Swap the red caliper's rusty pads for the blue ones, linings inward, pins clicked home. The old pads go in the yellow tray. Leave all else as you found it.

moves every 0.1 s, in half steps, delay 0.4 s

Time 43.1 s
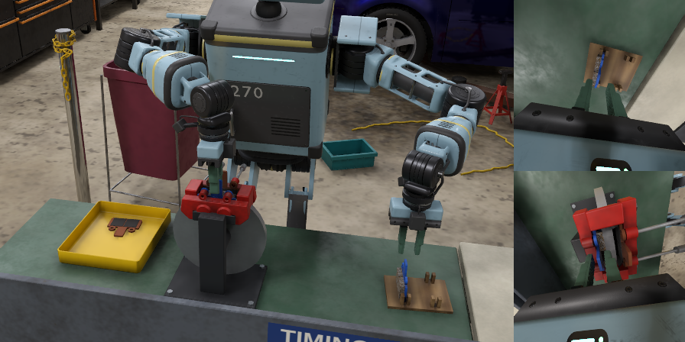C528 R479665546504600500518499598020e428603605 L590702538500600499599500489026e631635604

R509508549501500504500
R506514529
hold
hold
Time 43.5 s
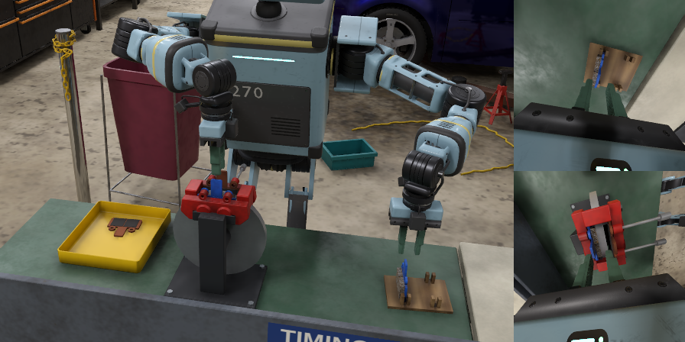C528 R480654551503600500518500598024e426597607 L590702538500600499599500489026e631635604

hold
hold
hold
hold
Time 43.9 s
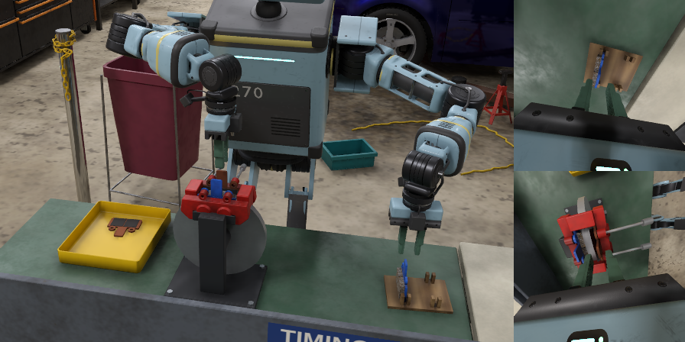C528 R481655558501600500518500598024e423596609 L590702538500600499599500489026e631635604

R502522500 L500518500
R500544500 L500536498
R500554500 L500546498
R500548498500500500476 L500542498
R500528500 L498540498
R500510502 L500536498
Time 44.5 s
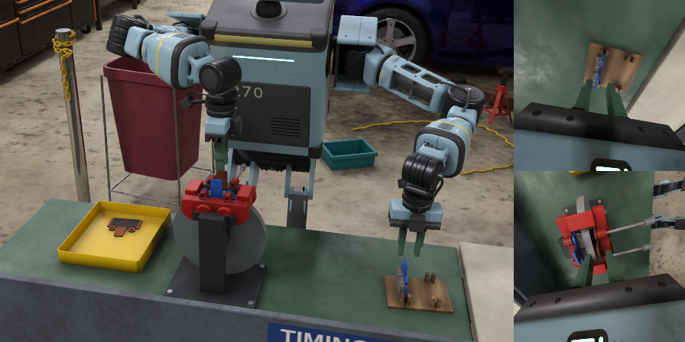C528 R482659558501600500518500598024e423597608 L590705538500600499599500489026e630636604

L500520500
L500508500
hold
L500500500500500500474
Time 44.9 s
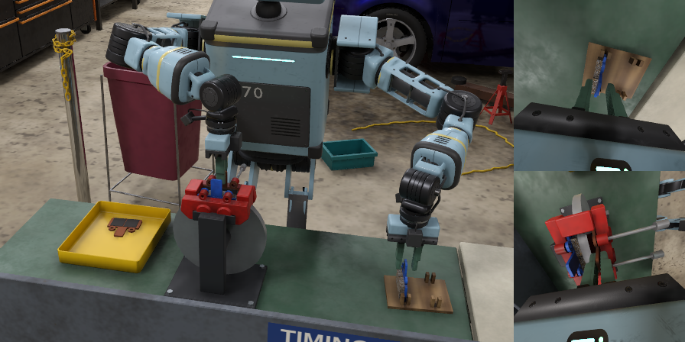C528 R482667558501600500518499598005e423602607 L590714538500600500599500489026e629640603

hold
hold
hold
hold
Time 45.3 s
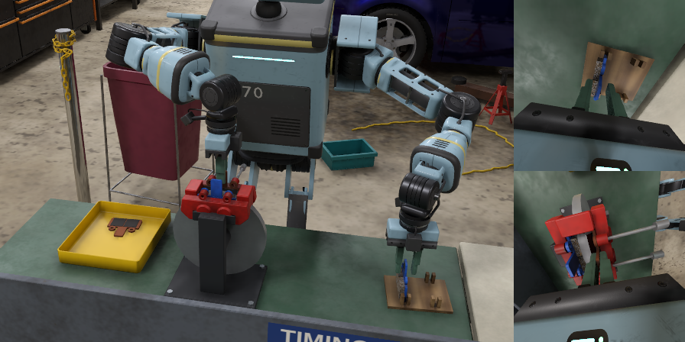C528 R482667558501600500518500598005e422601607 L590716538500600500599500489026e628641603

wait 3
R500472500 L498470500
R500442500e504464509 L494442501
R500420500 L480426504500492500500
R493418503 L465430511500484500500
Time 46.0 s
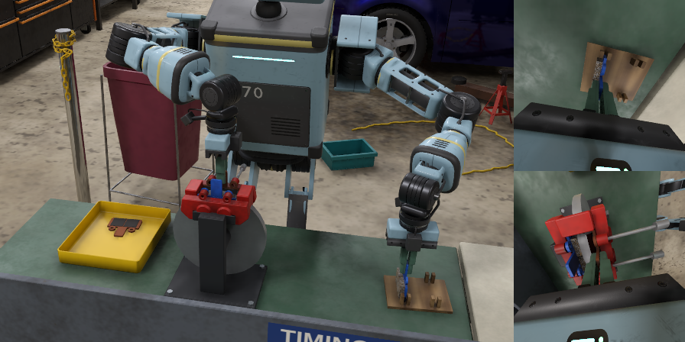C528 R482667558501600500518500598005e422601607 L590716538500600500599500489005e628641603

R463428509506502501500 L445428510500476500500
R430444515512502500500 L431426513500468500500e484476479
R410458519516500497500 L424424516502466500500e477476474
R402466522518498497500 L424424516502468500500e472478473
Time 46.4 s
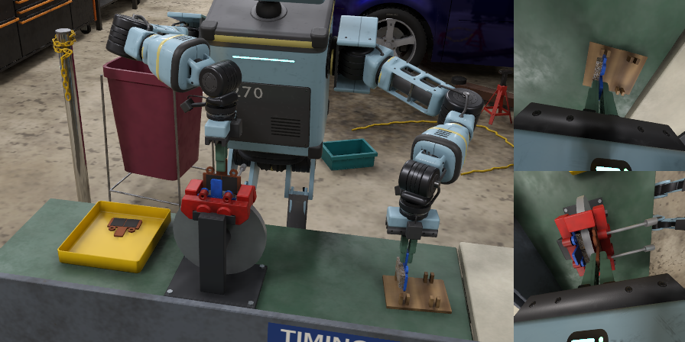C528 R482657558502600500518500598005e423596609 L588706538500600500600500491005e629638603

R401484525518500497500 L424426516500468500500
R403506524518500497500 L424426516500466500500
R407530524520500496500 L421428515500466500500
R415550522520500498500 L421430515500466500500
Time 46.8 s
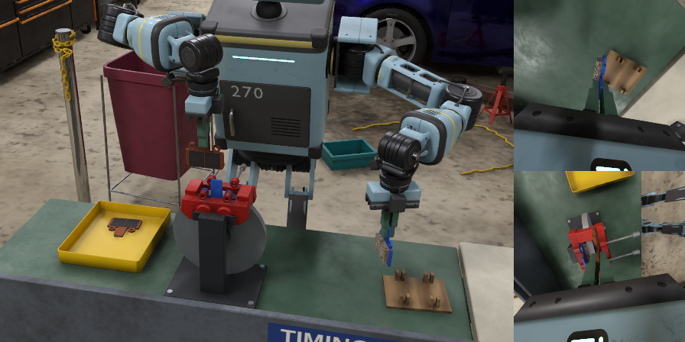C528 R466643561503600509518491598005e412591615 L572688541500600500599500516005e625632597

R427568522518500499500 L422430517500466500500
R437576520514498497500e468538512 L422430517500466500500e445464468
R441580519514498497500e475538509 L420432517500466500500e443446470
R444584517516500499500 L418434518500466500500e438442473
